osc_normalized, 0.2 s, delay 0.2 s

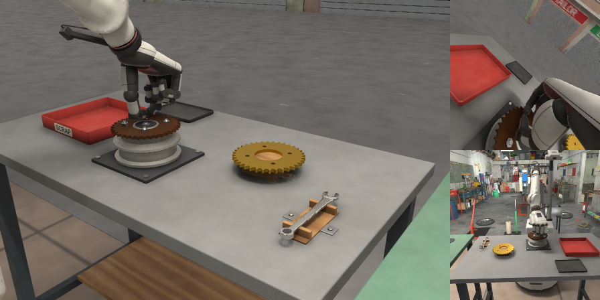R 592 41 81, 0 0 -100, 96 29 0, 0, tips 25 51 153, 26 80 156, 9 63 96, -14 58 85, -31 57 77. Base. Camera 18 -751 409, 66 64 -39, 69 -73 -1

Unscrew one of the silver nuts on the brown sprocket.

[0.003, 0.003, 0.001, -0.002, 0.003, 0.347, 1.00, 0.004, 0.013, 0.001, 0.006, -0.007, 0.000, 0.000, 0.007, -0.009, 0.000, 0.001, -0.013, -0.006, 0.007, -0.007, 0.000, 0.000, 0.000]
